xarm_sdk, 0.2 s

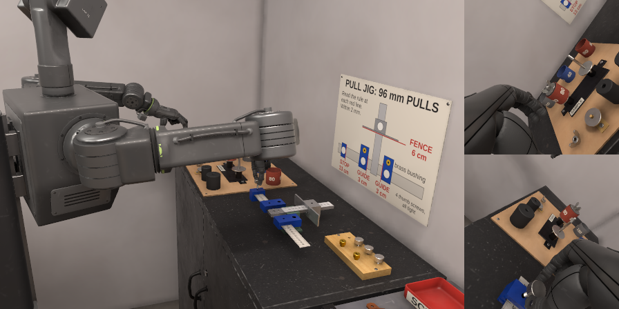R 586 -6 97, 0 0 -100, 30 95 0, 9, tips 13 24 104, 13 53 105, 5 38 53, -9 36 47, -18 35 43. L 513 380 160, 32 12 -94, -90 36 -26, 53, tips 12 -6 104, 20 -72 105, 5 -72 106, -8 -34 56, -18 -33 50. Base. Camera -132 -866 561, 55 77 -33, 81 -58 2
right.set_servo_cartesian([586.2, -5.7, 96.6, 180.0, 0.1, 162.5])
right.set_gripper_position(92)
right.move_thumb(12.7, 24.2, 104.3)
right.move_index(12.7, 53.4, 104.9)
right.move_middle(5.5, 37.6, 53.0)
right.move_ring(-8.8, 35.9, 46.7)
right.move_little(-18.3, 34.7, 43.1)
left.set_servo_cartesian([512.9, 379.8, 160.4, -164.5, 12.8, -108.3])
left.set_gripper_position(564)
left.move_thumb(12.4, -6.1, 104.5)
left.move_index(19.8, -72.2, 105.3)
left.move_middle(5.4, -72.1, 105.6)
left.move_ring(-8.0, -33.7, 55.7)
left.move_little(-17.8, -32.9, 50.2)
base.move(0.0, 0.0, 0.0)

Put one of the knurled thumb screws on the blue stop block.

right.set_servo_cartesian([586.1, -6.2, 89.9, 180.0, 0.1, 162.0])
right.set_gripper_position(0)
right.move_thumb(14.5, 37.5, 100.7)
right.move_index(14.6, 39.8, 100.1)
right.move_ring(-9.0, 36.2, 46.3)
right.move_little(-17.7, 33.9, 43.7)
left.set_servo_cartesian([512.9, 379.9, 160.4, -164.5, 12.8, -108.3])
left.move_thumb(12.4, -6.0, 104.5)
left.move_index(19.8, -72.4, 105.3)
left.move_middle(5.4, -72.3, 105.6)
left.move_little(-17.8, -33.1, 49.9)
base.move(-0.2, 0.1, 0.0)
